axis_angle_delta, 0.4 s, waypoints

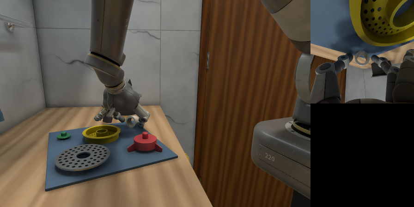R 304 -484 36, -34 -52 -78, 74 -66 11, 53, tips 0 -39 176, 30 122 159, 0 37 178, -30 125 157. Base. Camera 463 189 262, -34 -91 -23, -94 35 0

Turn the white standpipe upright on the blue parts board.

position: 0.0 -0.1 0.0; rotation: -0.51 0.86 0.05 1.0; gripper: 4.8; thumb: 0.0 0.5 0.0; index: 0.0 0.2 -0.2; middle: 0.0 -0.4 0.0; ring: 0.0 0.0 0.0
base: 0.0 0.0 0.0
